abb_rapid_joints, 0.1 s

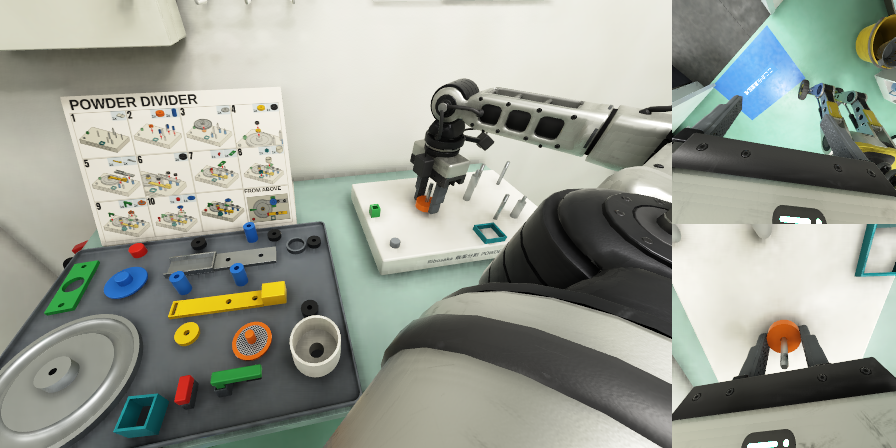R joints 96 107 -97 106 -92 89 -66, 267 -539 71, 0 0 -100, -90 43 0, 42. L joints 73 117 -53 128 -71 101 -165, 215 440 197, 0 0 -100, 0 -100 0, 110. Torso joints 442. Base. Head -47 42. Camera 97 -61 422, 51 -55 -67, -73 -68 0
T_ROB_R: MoveAbsJ [95.8,107.4,-97.2,105.9,-92.1,89.1,-65.9], vmax, fine, tool0;
T_ROB_R: g_MoveTo 42.2;
T_ROB_L: MoveAbsJ [72.5,116.9,-53.5,127.6,-70.9,101.3,-164.8], vmax, fine, tool0;
T_ROB_L: g_MoveTo 110.0;
Set_torso [442.1];
Set_base [0.0,0.0,0.0];
Set_head [-47.1,41.9];

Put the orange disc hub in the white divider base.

T_ROB_R: MoveAbsJ [95.3,107.3,-97.9,105.8,-92.3,87.9,-65.8], vmax, fine, tool0;
T_ROB_R: g_MoveTo 30.1;
